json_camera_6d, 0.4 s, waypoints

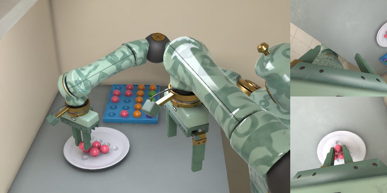R -188 142 1171, 2 84 54, -83 -28 47, 24. L 82 108 821, 2 85 53, -36 -49 79, 110. Base. Camera 813, -1 -85 -53
{"right": {"position": [-0.188, 0.142, 1.171], "rotation": [-0.551, 0.460, -0.696, -0.834, -0.284, 0.473], "gripper": 0.024}, "left": {"position": [0.082, 0.108, 0.821], "rotation": [-0.934, 0.204, -0.295, -0.358, -0.494, 0.792], "gripper": 0.110}, "base": [0.000, 0.000, 0.000]}

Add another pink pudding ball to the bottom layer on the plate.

{"right": {"position": [-0.189, 0.169, 1.190], "rotation": [-0.551, 0.459, -0.697, -0.834, -0.285, 0.472], "gripper": 0.023}, "left": {"position": [0.082, 0.108, 0.821], "rotation": [-0.934, 0.203, -0.295, -0.358, -0.494, 0.792], "gripper": 0.110}, "base": [0.000, 0.000, 0.000]}
